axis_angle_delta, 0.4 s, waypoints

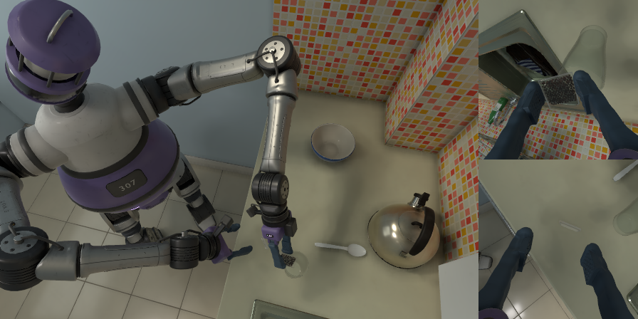R 494 216 89, 3 67 -74, 100 -4 1, 58. L 604 284 147, 56 -15 -81, -43 79 -44, 36. Camera 703 144 952, -44 21 -87, 51 86 -6

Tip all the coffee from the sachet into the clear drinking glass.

right position: -5.4 -7.4 4.1; rotation: -0.16 0.58 0.80 0.6; gripper: 9.5
left position: 0.6 -0.1 -0.2; rotation: -0.71 0.62 0.33 19.9; gripper: 3.2
